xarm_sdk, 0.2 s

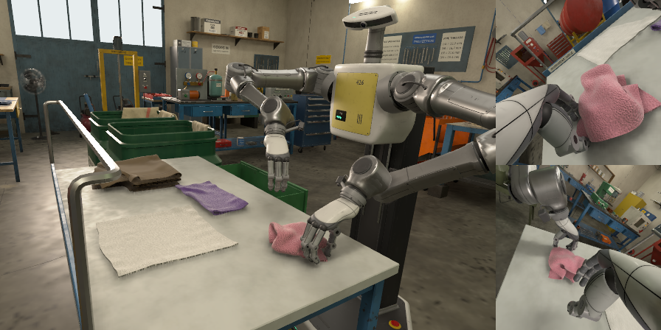R 510 171 929, -1 0 -100, 40 92 0, 38, tips 14 23 134, 25 78 135, 6 77 135, -11 78 131. L 507 386 818, 7 0 -100, -99 -7 -7, 39, tips 14 -23 134, 25 -78 136, 7 -78 136, -11 -78 132. Base. Camera 977 976 1236, -40 -88 -26, -92 40 4
right.set_servo_cartesian([509.6, 170.9, 928.5, -179.7, -0.2, 156.4])
right.set_gripper_position(313)
right.move_thumb(14.1, 23.4, 134.4)
right.move_index(24.7, 78.2, 135.1)
right.move_middle(6.4, 77.3, 135.3)
right.move_ring(-11.3, 78.0, 131.2)
left.set_servo_cartesian([507.4, 385.8, 818.1, -176.1, -0.2, -85.8])
left.set_gripper_position(319)
left.move_thumb(14.0, -22.9, 134.4)
left.move_index(24.7, -77.9, 135.8)
left.move_middle(6.8, -78.0, 135.6)
left.move_ring(-11.2, -78.4, 131.6)
base.move(0.0, 0.0, 0.0)

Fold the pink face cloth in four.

right.set_servo_cartesian([509.7, 170.9, 928.4, -179.7, -0.2, 156.4])
right.set_gripper_position(316)
right.move_thumb(14.3, 23.1, 134.5)
right.move_index(24.7, 78.3, 135.0)
right.move_middle(6.4, 77.4, 135.3)
right.move_ring(-11.4, 77.9, 131.7)
left.set_servo_cartesian([507.2, 386.4, 814.1, -176.1, -0.2, -85.8])
left.set_gripper_position(321)
left.move_thumb(13.7, -23.0, 134.4)
left.move_index(24.7, -78.1, 135.8)
left.move_middle(6.8, -77.9, 135.6)
left.move_ring(-11.2, -78.3, 131.6)
base.move(0.0, -0.1, 0.0)
